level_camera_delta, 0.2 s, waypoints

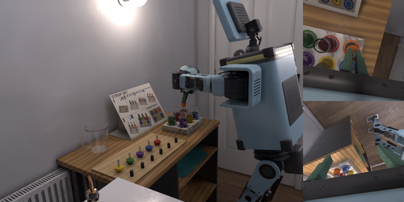R 569 374 1737, -18 97 -17, 69 0 -73, 110. L 198 457 1660, -27 94 19, 57 -1 82, 8. Base. Camera 1470, -1 26 97, 100 5 0

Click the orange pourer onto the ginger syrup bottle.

R500500500 L501501499500500499517
